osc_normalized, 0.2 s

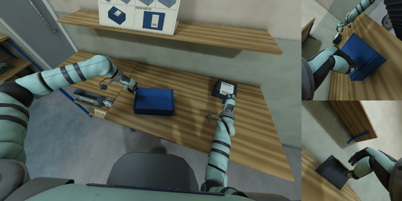R 506 -429 860, 78 -37 -50, 45 -21 87, 26, tips 13 20 104, 18 59 105, 3 59 105. L 486 131 921, 9 0 -100, -3 100 0, 0, tips 12 -34 104, 18 -42 105, 3 -41 105. Base. Head 3 49. Camera 131 5 1364, 56 4 -83, 6 -100 -1

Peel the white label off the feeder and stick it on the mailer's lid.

[0.015, -0.009, 0.002, 0.000, 0.000, 0.000, 0.35, 0.000, 0.000, 0.000, 0.000, 0.000, 0.000, 0.000, 0.000, 0.000, 0.000, 0.000, 0.000, 0.000, 0.000, 0.000, 1.00, 0.000, 0.000, 0.000, 0.000, 0.000, 0.000, 0.000, 0.000, 0.000, 0.000, 0.000, 0.000, 0.000, 0.000]
